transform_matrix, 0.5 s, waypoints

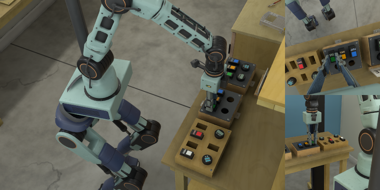R 468 9 72, 0 0 -100, 21 98 0, 21. Camera 549 -845 1165, -25 59 -77, 96 28 -9
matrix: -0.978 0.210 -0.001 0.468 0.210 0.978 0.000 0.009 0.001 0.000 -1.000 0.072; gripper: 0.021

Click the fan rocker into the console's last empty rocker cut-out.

matrix: -0.977 0.213 0.005 0.468 0.213 0.977 0.005 0.009 -0.004 0.006 -1.000 0.054; gripper: 0.000
